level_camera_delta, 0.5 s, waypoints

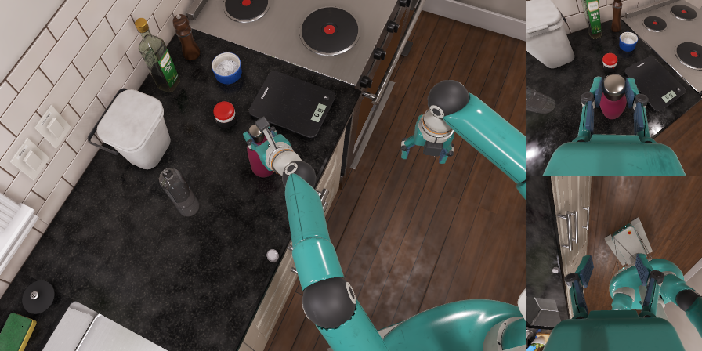R 265 1077 506, 0 100 0, 98 0 -18, 70. L -119 1130 608, -44 50 75, 86 -1 51, 37. Camera 1342, -8 91 40, 100 9 0

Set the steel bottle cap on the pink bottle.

R500500500 L500505501500500500491
